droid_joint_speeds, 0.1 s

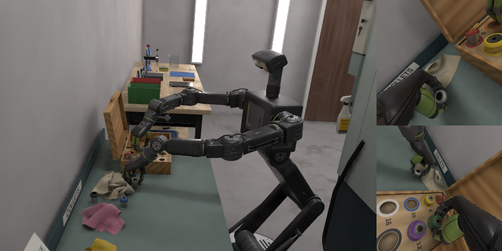R joints 85 31 -84 74 -103 55 -166, 639 -122 83, 0 0 -100, 86 51 0, 28, tips 14 21 124, 24 65 126, 6 63 125, -10 43 56, -22 42 51. L joints 82 15 -87 46 -105 49 -165, 708 98 31, 1 0 -100, -94 34 -1, 24, tips 13 -22 124, 23 -61 125, 6 -61 125, -10 -43 56, -22 -41 51. Torso joints 396. Base. Camera 914 1401 792, -30 -89 -35, -95 29 7

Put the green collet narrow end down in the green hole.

[0.02, 0.00, 0.01, -0.01, 0.02, 0.02, -0.01, 0.59, 0.000, 0.000, 0.000, 0.007, 0.052, 0.001, 0.000, 0.061, 0.001, 0.001, -0.008, 0.034, -0.007, -0.002, 0.033, 0.00, 0.00, 0.00, -0.01, 0.00, 0.00, -0.01, 0.90, 0.000, 0.000, 0.000, 0.000, 0.000, 0.000, 0.000, 0.000, 0.000, 0.000, 0.000, 0.000, 0.000, 0.000, 0.000, 0.000, 0.000, 0.000, 0.00]
